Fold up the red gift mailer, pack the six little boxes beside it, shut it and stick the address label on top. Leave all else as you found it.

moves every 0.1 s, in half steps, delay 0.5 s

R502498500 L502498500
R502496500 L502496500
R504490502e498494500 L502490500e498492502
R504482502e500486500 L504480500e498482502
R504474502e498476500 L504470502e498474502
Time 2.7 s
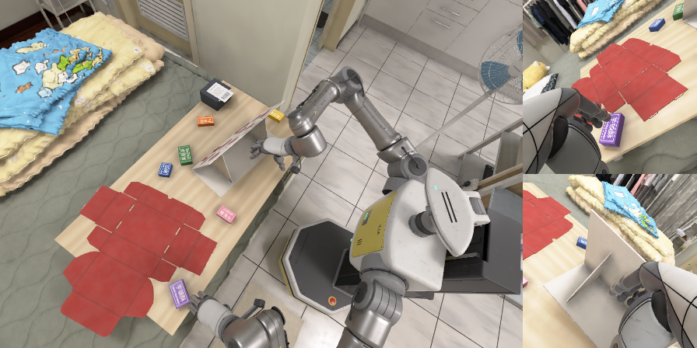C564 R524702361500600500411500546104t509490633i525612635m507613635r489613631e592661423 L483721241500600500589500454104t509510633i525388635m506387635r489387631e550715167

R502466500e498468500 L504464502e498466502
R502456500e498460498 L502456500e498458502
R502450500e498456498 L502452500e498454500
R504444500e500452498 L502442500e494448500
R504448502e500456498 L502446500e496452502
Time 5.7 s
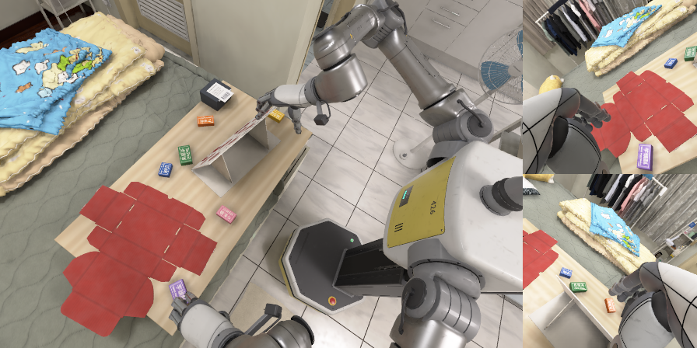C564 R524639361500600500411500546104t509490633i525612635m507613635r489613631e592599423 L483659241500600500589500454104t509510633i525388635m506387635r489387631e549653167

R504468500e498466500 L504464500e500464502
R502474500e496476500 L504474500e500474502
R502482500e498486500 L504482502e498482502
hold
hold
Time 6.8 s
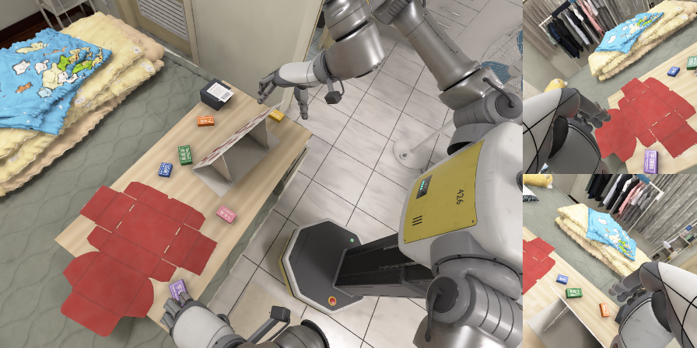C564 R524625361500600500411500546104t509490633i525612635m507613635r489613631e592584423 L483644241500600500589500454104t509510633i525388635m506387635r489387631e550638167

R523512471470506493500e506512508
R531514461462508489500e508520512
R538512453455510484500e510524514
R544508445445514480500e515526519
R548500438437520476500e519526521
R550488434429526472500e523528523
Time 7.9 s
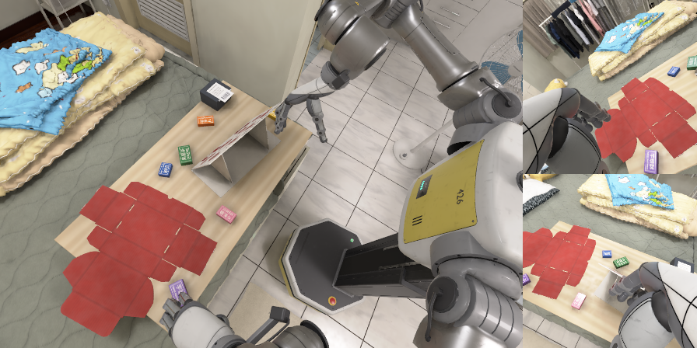C564 R537627339513579441425547546104t509490633i525612635m507613635r489613631e597591429 L483644241500600500589500454104t509510633i525388635m506387635r489387631e550638167

R492398498403558417500e537548523
R471398523401560406500e543550528
R450410552401562399500e547546524
R433428580402560391500e547548524
R420454605400560384500e549548522
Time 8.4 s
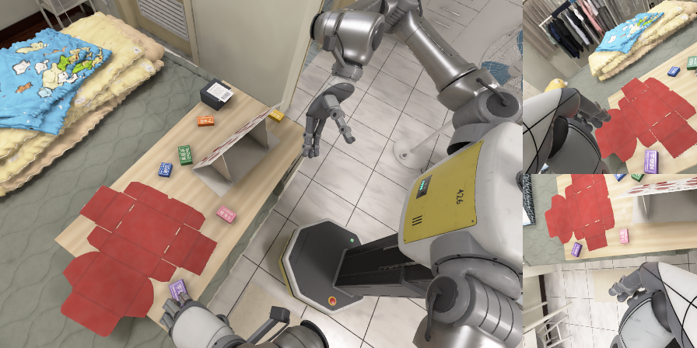C564 R544608324499511401475596510104t509490633i525612635m507613635r489613631e606599436 L483644241500600500589500454104t509510633i525388635m506387635r489387631e550638167

R414486625398558380500e551546520
R415522637398556378500e555542518
R423556641400554380500e549536516
R435584638404554385500e548534512
R454606626414554393500e546526512
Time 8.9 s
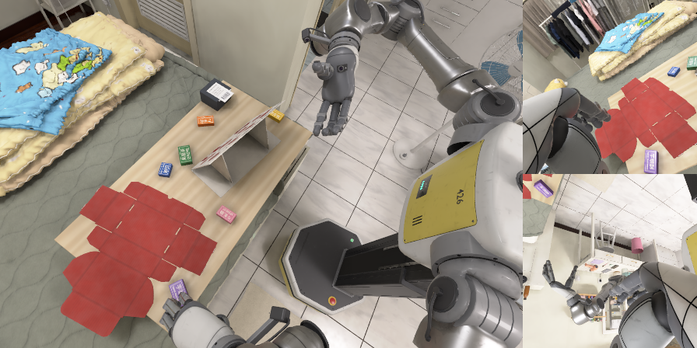C564 R527585340432466435539558429104t509490633i525612635m506613635r489613631e618608442 L483644241500600500589500454104t509510633i525388635m506387635r489387631e550638167

R476618609429552399500e544514510
R501634584445548406500e534504507
R524630563463544413500e524494505
R547626544479536417500e524486505
R571620522493524420500e516478503 Le496496502
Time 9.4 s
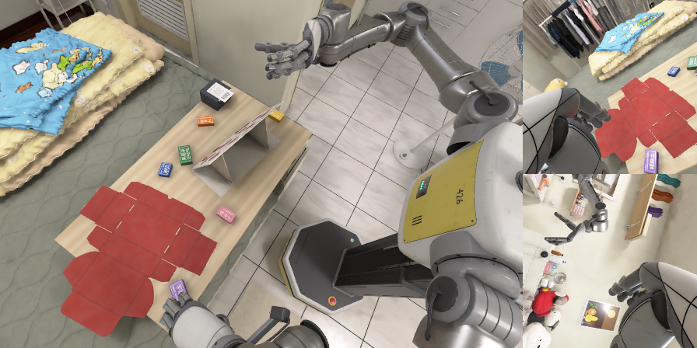C564 R507602377405527484501452412104t509490633i525612635m506613635r489613631e631614445 L482643241500600500589500454104t509510633i525388635m506387635r489387631e550637167

R590608509503514424500e512472502 Le496494502
R604594498509504428500e510470502
R612578492510496432500e506470500 L504498500e498498500
R616564488510490438500e504474500 Le496504504
R614550488510488442500e502478500
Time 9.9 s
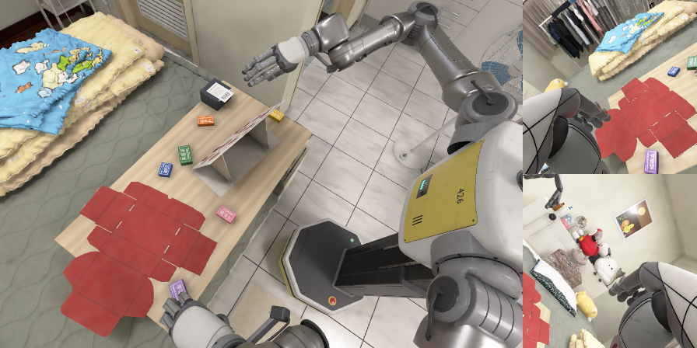C564 R515638392446584495434454440104t509490633i525612635m506613635r489613631e638613447 L483644241500600500589500454104t509510633i525388635m506387635r489387631e550638167

R608534488508486450500e498480498
R598524489508484456500
R584514493505486462500
R568508494503488470500
R550504496503490478500
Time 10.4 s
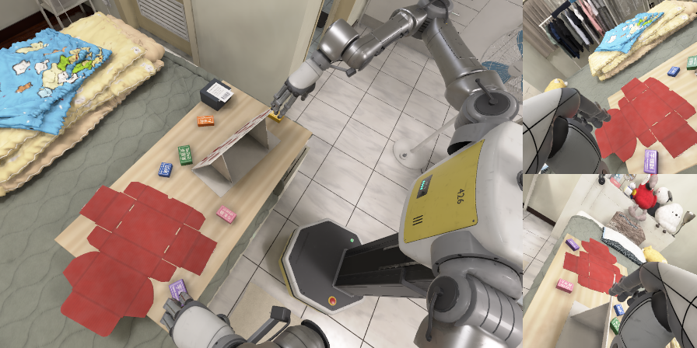C564 R545659390499600502423501436104t509490633i525612635m506613635r489613631e642606447 L483644241500600500589500454104t509510633i525388635m506387635r489387631e550638167

R532500497502494486500
R516498501
hold
hold
hold
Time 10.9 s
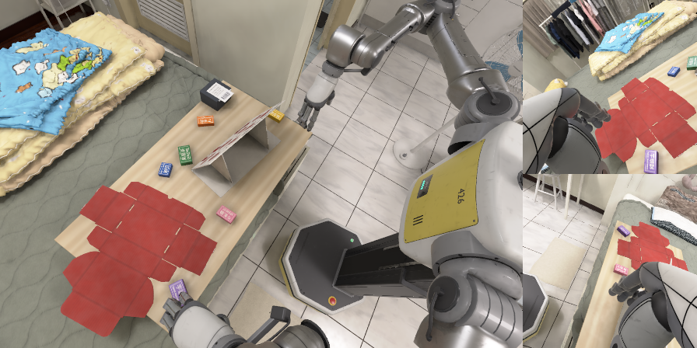C564 R566664388528596508435526429104t509490633i525612635m506613635r489613631e643603447 L483644241500600500589500454104t509510633i525388635m506387635r489387631e550638167

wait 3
R504498500
hold
hold
R504500504500504502500 L500506500500496500500
R515514527500526508500 L478542505502480502500t501496501i500504501m500504500r500504500
R526528551500550514500 L454584512506464502500t501493501i500507501m500507500r500507500
R536538567499566518500 L441606516506454502500t502490500i500510500m500510500r500510500
R536540571501568520500 L439612518506450502500t502490500i500510500m500511500r500511500
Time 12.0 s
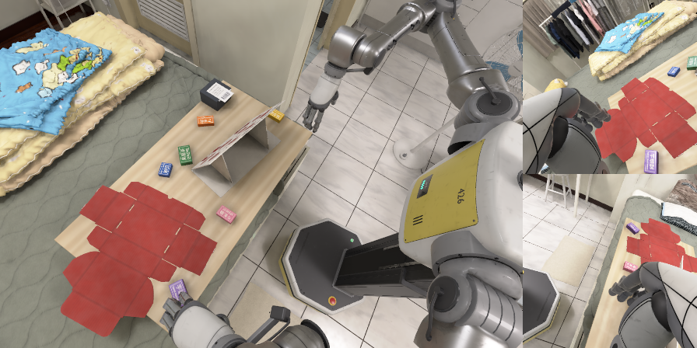C564 R568663389531595509436528428104t509490633i525612635m506613635r489613631e643602447 L483644241500600500589500454104t509510633i525388635m506387635r489387631e550638167

R536540569501568522500 L439612516506450504500t502490500i500510500m500511500r500511500
R534540567501568522500 L437616516506450504500t500499500i500499500m500501500r500506500
R534540567501568520500 L437614516506450504500t500495500i500502500m500501500r500505500
R530548567501566518500 L437614516506450504500t500499500i500499500m500502500r500501500
R514564571501562516500 L439614516506452504500t501496500i500503500m500505500r500503500
